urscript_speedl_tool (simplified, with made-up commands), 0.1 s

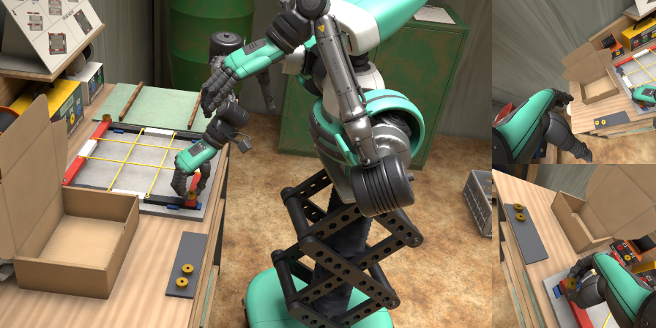R -65 782 1039, -1 100 1, -87 0 -49, 16, tips 14 31 124, 24 63 126, 6 62 125, -10 41 57, -22 42 51. L 26 433 847, 0 100 0, 98 0 18, 96, tips 15 12 123, 21 -106 124, 4 -106 125, -13 -107 122, -28 -104 102. Base. Camera 1701, 5 55 83, 100 -9 0

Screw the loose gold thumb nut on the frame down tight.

right: speedl(in_tool([0.000, 0.000, 0.000, -0.02, 0.00, 2.08]), a=5)
right: rq_move(250)
right: set_thumb([0.000, -0.018, 0.010])
right: set_index([-0.003, 0.018, 0.005])
right: set_middle([-0.004, 0.009, 0.001])
right: set_ring([0.000, 0.000, 0.000])
right: set_little([0.000, 0.000, 0.000])
left: speedl(in_tool([0.000, 0.000, 0.000, 0.00, 0.00, 0.00]), a=5)
left: rq_move(0)
left: set_thumb([0.000, 0.000, 0.000])
left: set_index([0.000, 0.000, 0.000])
left: set_middle([0.000, 0.000, 0.000])
left: set_ring([0.000, 0.000, 0.000])
left: set_little([0.000, 0.000, 0.000])
set_base([0.000, 0.000, 0.00])
